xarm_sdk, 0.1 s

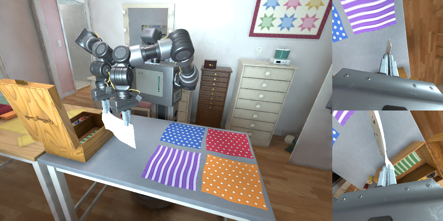R 509 -12 224, 0 1 -100, 96 -26 0, 2. L 553 155 224, 2 7 -100, 97 -26 0, 2. Base. Camera 1050 592 590, -81 -40 -42, -46 89 3
right.set_servo_cartesian([508.9, -12.5, 224.3, -179.8, -0.8, 74.7])
right.set_gripper_position(15)
left.set_servo_cartesian([553.3, 155.2, 223.9, -180.0, -4.0, 74.8])
left.set_gripper_position(15)
base.move(0.0, 0.0, 0.0)

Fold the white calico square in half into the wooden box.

right.set_servo_cartesian([500.5, -11.8, 235.5, -179.8, -1.0, 66.3])
right.set_gripper_position(0)
left.set_servo_cartesian([569.2, 146.3, 235.1, -179.9, -5.5, 65.9])
left.set_gripper_position(0)
